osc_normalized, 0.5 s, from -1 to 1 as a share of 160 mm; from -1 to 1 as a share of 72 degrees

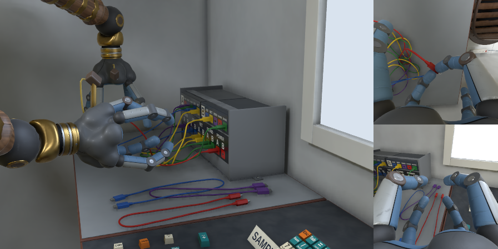R 627 -276 1007, 95 31 -9, 16 -69 -70, 55, tips 0 -38 178, 37 0 179, 0 37 179, -37 0 179. L 578 96 959, 0 0 -100, -75 -66 1, 5, tips 0 12 162, 117 0 176, 0 -13 162, -117 0 176. Base. Camera 460 -1056 1209, 27 93 -23, 96 -29 -3

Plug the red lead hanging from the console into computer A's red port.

[-0.390, 0.713, -0.069, -0.017, 0.026, 0.229, 0.43, 0.000, 0.000, 0.000, 0.000, 0.000, 0.000, 0.000, 0.000, 0.000, 0.000, 0.000, 0.000, 0.122, 0.106, 0.120, -0.005, 0.000, -0.487, 1.00, 0.000, 0.000, 0.000, 0.000, 0.000, 0.000, 0.000, 0.000, 0.000, 0.010, 0.000, 0.006, 0.000, 0.000, 0.000]
